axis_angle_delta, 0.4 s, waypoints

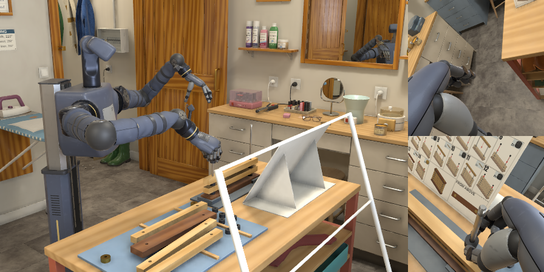R 569 -153 170, 7 44 -90, 99 -16 0, 6, tips 15 32 124, 15 62 125, 7 45 63, -10 43 56, -22 42 51. L 418 446 278, 0 0 -100, -100 0 0, 96, tips 15 12 123, 21 -106 124, 4 -106 125, -13 -107 122, -28 -104 102. Base. Camera 760 -1720 687, -14 96 -26, 99 14 0

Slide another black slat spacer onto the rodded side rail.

right position: 0.0 0.0 -5.0; rotation: 0.47 -0.75 -0.46 0.1; gripper: 0.0; thumb: 0.2 1.2 -0.3; index: 0.2 -1.2 -0.4; middle: 0.0 0.0 0.0; ring: 0.0 -0.1 0.0; little: 0.1 -0.1 0.0
left position: 0.0 0.0 0.0
base: 0.0 0.0 0.0
